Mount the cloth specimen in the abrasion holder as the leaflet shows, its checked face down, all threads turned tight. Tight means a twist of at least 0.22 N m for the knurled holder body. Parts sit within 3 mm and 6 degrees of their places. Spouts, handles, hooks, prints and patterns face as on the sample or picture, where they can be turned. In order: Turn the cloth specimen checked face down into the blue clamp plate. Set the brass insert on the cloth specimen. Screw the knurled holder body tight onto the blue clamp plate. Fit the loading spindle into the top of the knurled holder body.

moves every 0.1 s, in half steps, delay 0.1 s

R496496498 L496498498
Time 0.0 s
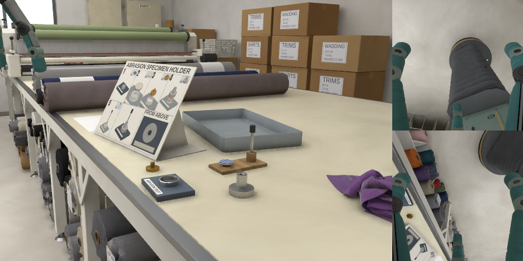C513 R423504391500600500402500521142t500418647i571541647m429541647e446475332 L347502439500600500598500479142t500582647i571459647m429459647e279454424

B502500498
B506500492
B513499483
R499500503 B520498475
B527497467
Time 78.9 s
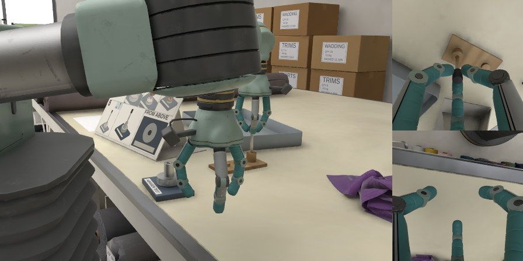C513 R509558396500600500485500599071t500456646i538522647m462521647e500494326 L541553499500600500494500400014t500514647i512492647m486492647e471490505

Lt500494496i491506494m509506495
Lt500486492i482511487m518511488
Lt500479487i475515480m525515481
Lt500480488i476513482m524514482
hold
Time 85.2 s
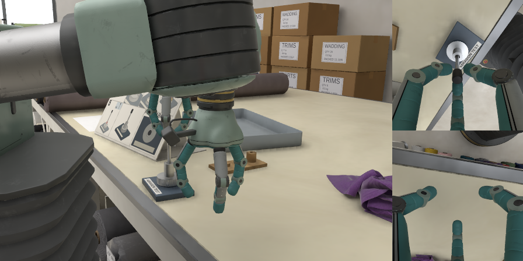C513 R509558396500600500485500599071t500456646i538522647m462521647e500494326 L487545452500600500494500400027t500522646i518490646m481489646e456484515

hold
L499496498
L499484498
L498468501
L495450519
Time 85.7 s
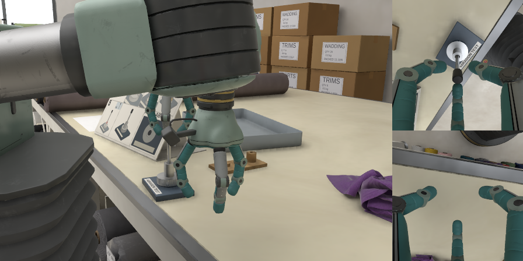C513 R509558396500600500485500599071t500456646i538522647m462521647e500494326 L487543452500600500494500400039t500528646i524486646m476486646e456483515

L492444542t500505500i505498500m495498500
L488454574t500514500i512493500m488493500e430492536
L484470597t500515500i513493500m487493500e418510545
L482482612
L481488615i505497500
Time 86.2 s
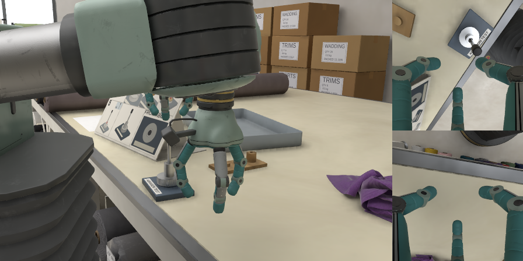C513 R509558396500600500485500599071t500456646i538522647m462521647e500494326 L485535466500600499494499400064t500541646i534480646m465480646e445482521

L482488609
L485490599
L488490579
L491492556
L494494529
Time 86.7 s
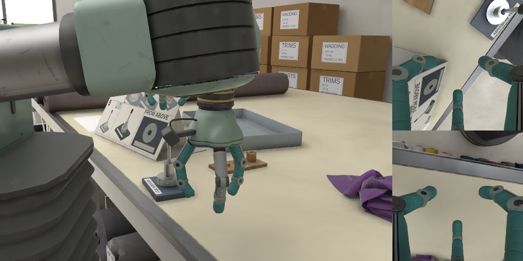C513 R509558396500600500485500599071t500456646i538522647m462521647e500494326 L482533488500600499494499400070t500543646i537479646m463479646e428490529

L497496511
hold
hold
hold
hold
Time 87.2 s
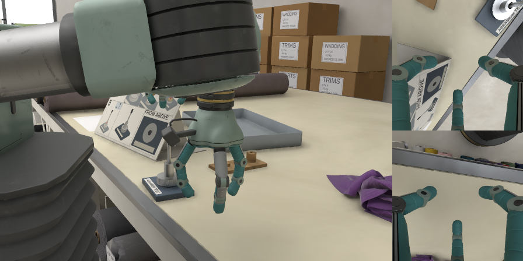C513 R509558396500600500485500599071t500456646i538522647m462521647e500494326 L482533491500600500494500400070t500543646i537479646m463479646e426492530

hold
hold
hold
hold
hold
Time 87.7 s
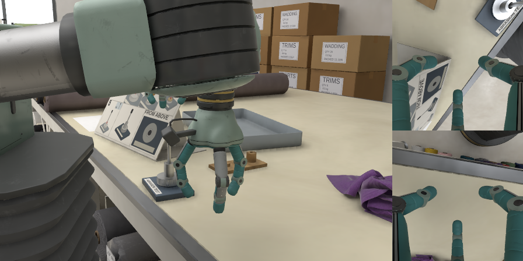C513 R509558396500600500485500599071t500456646i538522647m462521647e500494326 L482533491500600500494500400070t500543646i537479646m463479646e426492530

hold
hold
hold
hold
hold
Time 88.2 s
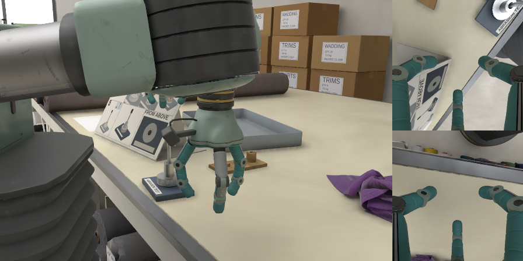C513 R509558396500600500485500599071t500456646i538522647m462521647e500494326 L482533491500600500494500400070t500543646i537479646m463479646e426492530

done
